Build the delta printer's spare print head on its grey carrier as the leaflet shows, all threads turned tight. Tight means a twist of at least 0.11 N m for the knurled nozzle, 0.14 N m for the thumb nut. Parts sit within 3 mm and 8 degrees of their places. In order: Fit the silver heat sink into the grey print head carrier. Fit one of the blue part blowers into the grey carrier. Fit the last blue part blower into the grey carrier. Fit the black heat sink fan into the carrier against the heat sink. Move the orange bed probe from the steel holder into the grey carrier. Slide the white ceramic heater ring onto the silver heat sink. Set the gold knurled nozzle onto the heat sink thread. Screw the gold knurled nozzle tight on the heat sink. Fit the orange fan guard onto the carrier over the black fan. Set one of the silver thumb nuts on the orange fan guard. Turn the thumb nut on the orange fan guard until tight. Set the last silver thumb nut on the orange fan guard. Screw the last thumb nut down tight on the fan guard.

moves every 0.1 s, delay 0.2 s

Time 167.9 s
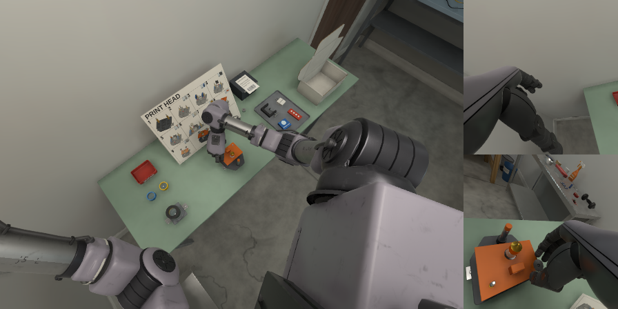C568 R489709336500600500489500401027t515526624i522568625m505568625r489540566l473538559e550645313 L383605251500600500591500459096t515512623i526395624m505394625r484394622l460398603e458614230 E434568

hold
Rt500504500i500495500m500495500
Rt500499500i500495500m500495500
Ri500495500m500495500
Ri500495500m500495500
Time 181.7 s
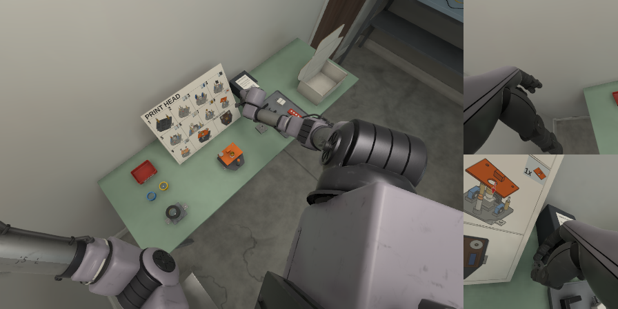C568 R519716410500600500479500598014t514531624i522559626m505561625r488542557l473538553e567637323 L384605251500600500591500459096t515512623i526395624m505394625r484394622l460398603e458614230 E434568

hold
R500487500
R499475499500499500500
R499473494500495499500t502510498l500501500
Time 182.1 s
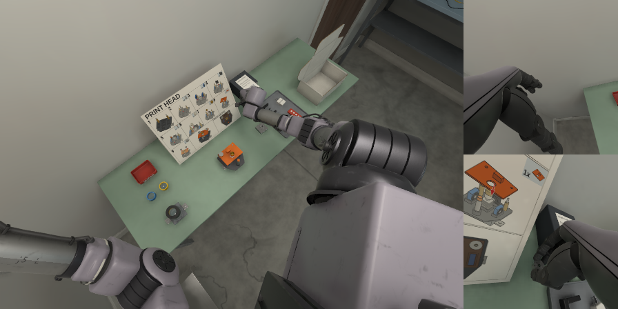C568 R519716409500600500479500598014t514531624i522559626m505561625r488543556l472539551e569636324 L383605251500600500591500459096t515512623i526395624m505394625r484394622l460398603e458614230 E434568

R496477483499488500500t502510497m500496498
R493483469499478500500t502511497i499493497
R490489458500469500500t501512497m500495498
R488494451500465501500
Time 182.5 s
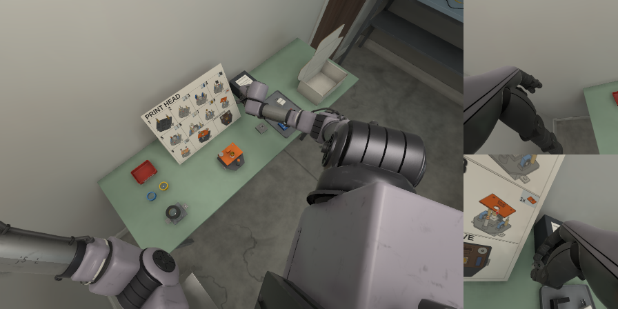C568 R517704404500600500466500594014t515531624i522560626m505561625r488543556l472540551e583630326 L383605251500600500591500459096t515512623i526395624m505394625r484394622l460398603e458614230 E434568

R487497448500463501500
R487499447500462501500
R487500448499462501500
R487501450499463501500
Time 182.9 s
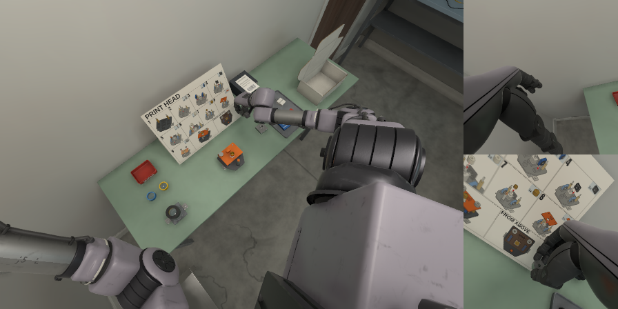C568 R512702383500600501423499564014t514531624i522559625m505561625r488543556l472540551e594623324 L384605251500600500591500459096t515512623i526395624m505394625r484394622l460398603e458614230 E434568

R487502451499464501500
R488503454499467501500
R489502460499471501500
R491502469499476501500
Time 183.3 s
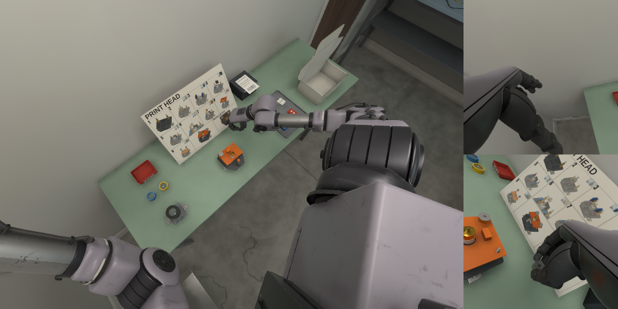C568 R506703361499600501401499515014t514531624i522559625m505561625r488543556l472540551e596622323 L383605251500600500591500459096t515512623i526395624m505394625r484394622l460398603e458614230 E434568

R493502477499482501500
R496501487499490501500
hold
hold
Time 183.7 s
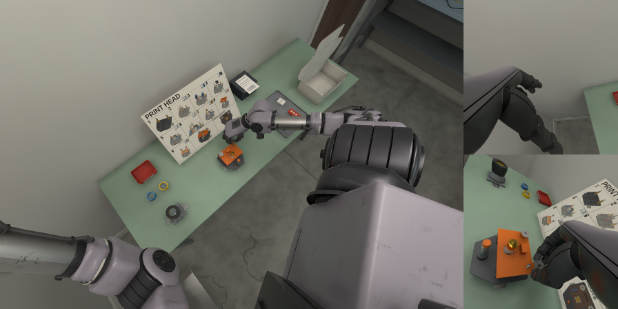C568 R503704349498600500401498484014t514531624i522559625m505561625r488543556l472540551e595625322 L383605251500600500591500459096t515512623i526395624m505394625r484394622l460398603e458614230 E434568

hold
hold
hold
R500503500
R500505500
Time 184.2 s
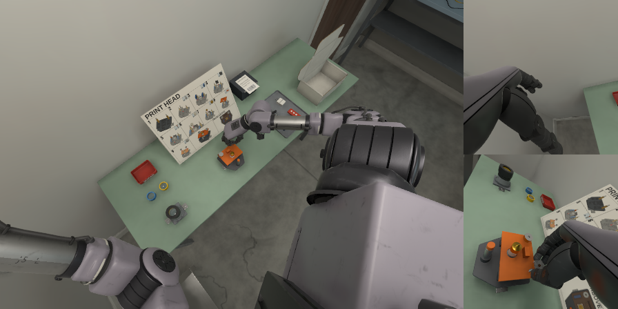C568 R502704348498600499401498483014t514531624i522559625m505561625r488543556l472540551e594625322 L383605251500600500591500459096t515512623i526395624m505394625r484394622l460398603e458614230 E434568

R500506499
R501506500
R500507500
R500507500
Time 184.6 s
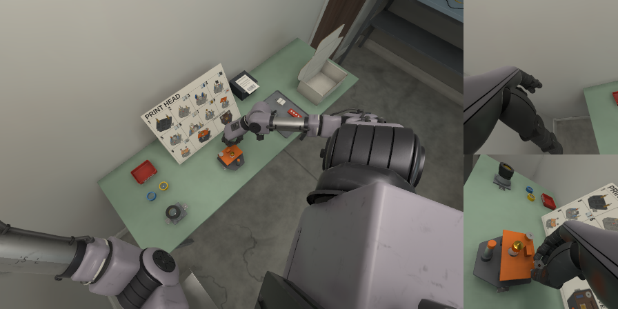C568 R503706348498600499401498483014t514531624i522559625m505561625r488543556l472540551e593627321 L383605251500600500591500459096t515512623i526395624m505394625r484394622l460398603e458614230 E434568

R500505500
hold
hold
hold
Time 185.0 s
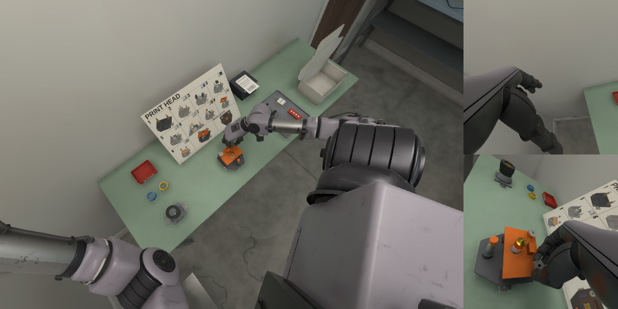C568 R503708348498600499401498483014t514531624i522559625m505561625r488543556l472540551e592628319 L383605251500600500591500459096t515512623i526395624m505394625r484394622l460398603e458614230 E434568

R500501500t502516495i499491497m500493497
R500502500501503500500t503517494
R500502500501520499500i499490497m500492497
R499502500500537499500
R499502500500546500500
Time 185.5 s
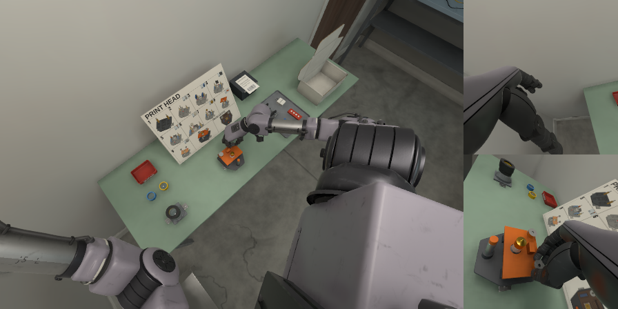C568 R503709348498600500401498488013t515532624i522560626m505561625r488543556l472540551e594630316 L384605251500600500591500459096t515512623i526395624m505394625r484394622l460398603e458614230 E434568

R500501500501548500500
R500501500501551500500
R499502500501554500500
R499502501501555500500
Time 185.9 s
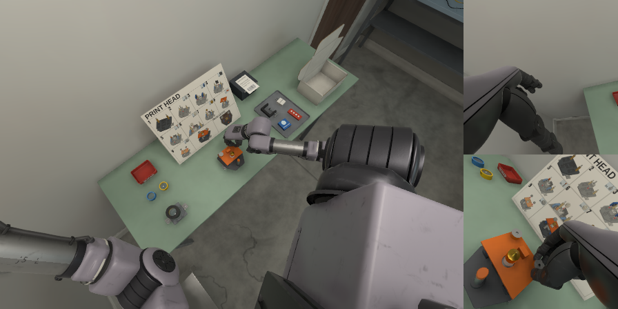C568 R502709348499600501416499554013t515532624i522560626m505560625r488543556l472540551e591641295 L383605251500600500591500459096t515512623i526395624m505394625r484394622l460398603e458614230 E434568

R500502501501556500500
R500501501501557499500
R500501501500557499500
R500501501500556499500
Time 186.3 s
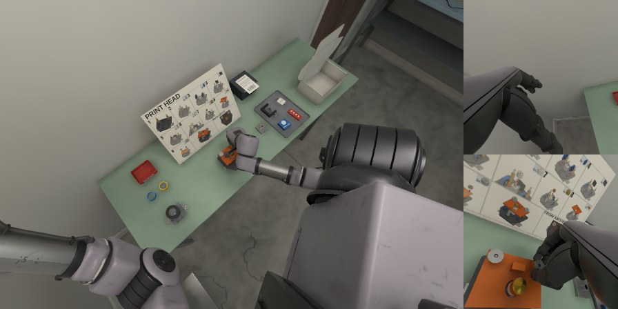C568 R502709349499600502483498598013t515531624i521559626m505560625r488543556l472540551e573651280 L383605251500600500591500459096t515512623i526395624m505394625r484394622l460398603e458614230 E434568

R500501500500557499500
R500501500500558499500
R500501500499557499500
R500501500499548498500
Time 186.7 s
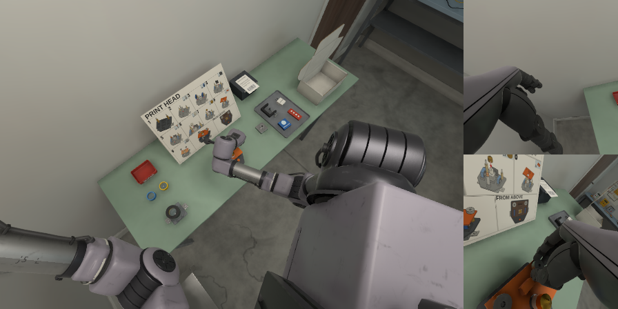C568 R502709349500600502562498578013t514531624i521559626m505560625r488543556l472540551e551653283 L383605251500600500591501459096t515512623i526395624m505394625r484394622l460398603e458614230 E434568

R500500500499527498500
hold
Rt502516495i499492497m500494497
Rt502512497i500494498m500496498
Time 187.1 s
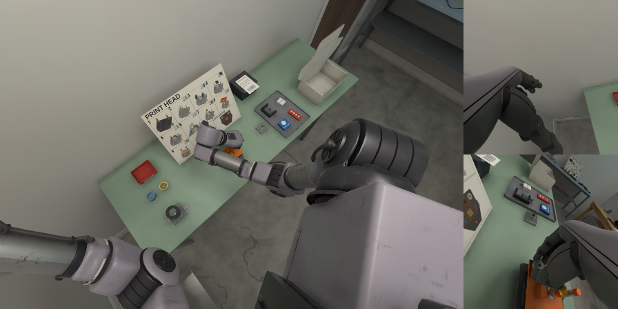C568 R503709349502600501594498534013t514531624i521559626m505560625r488543556l472540551e541652290 L383605251500600500591500459096t515512623i526395624m505394625r484394622l460398603e458614230 E434568

hold
Rm500495498
R500502499
hold
Rt502513497i499493498
Rt502515496i499492497m500494497
Rt502516495i499491497m500493497
R500501499500501500500t502514495i499492497
R500501499500503501500t501506498i500497499m500497499
R500500499499505503500t500499500i500501500m500501500
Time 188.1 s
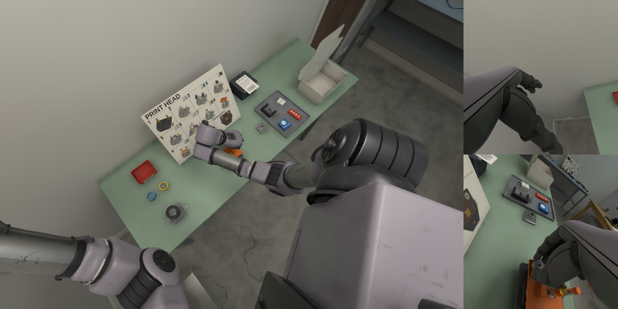C568 R502709349502600501594498534013t514532624i522559626m505561625r488543556l472540551e541652290 L383605251500600500591500459096t515512623i526395624m505394625r484394622l460398603e458614230 E434568

R500499499499505502500
R500500499500504501500t500499500m500501500
R500500499t500499500i500501500m500501500
R500499499500499500500t500498500i500502500m500502500
